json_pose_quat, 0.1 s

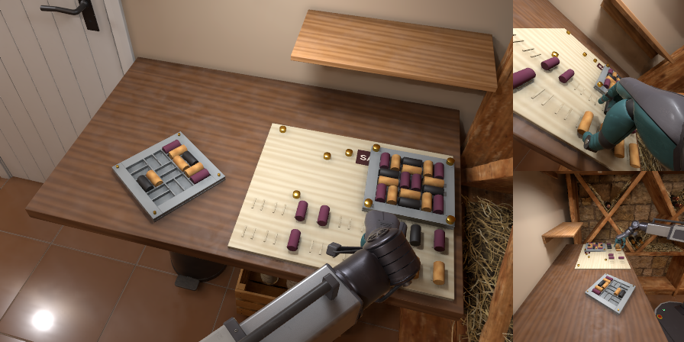R 544 -517 918, 12 -2 -99, 96 -25 12, 38, tips 15 8 122, 15 87 123, 6 36 86, -9 32 79, -18 32 70. Base. Camera 42 -300 1725, 66 1 -75, 1 -100 0
{"arm": {"position": [0.544, -0.517, 0.918], "rotation": [0.046, 0.790, 0.610, 0.041], "gripper": 0.038, "thumb": [0.015, 0.008, 0.122], "index": [0.015, 0.087, 0.123], "middle": [0.006, 0.036, 0.086], "ring": [-0.009, 0.032, 0.079], "little": [-0.018, 0.032, 0.070]}, "base": [0.000, 0.000, 0.000]}

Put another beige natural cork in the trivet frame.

{"arm": {"position": [0.544, -0.516, 0.911], "gripper": 0.036, "thumb": [0.015, 0.010, 0.122], "index": [0.015, 0.083, 0.123], "ring": [-0.009, 0.031, 0.078], "little": [-0.018, 0.032, 0.071]}}
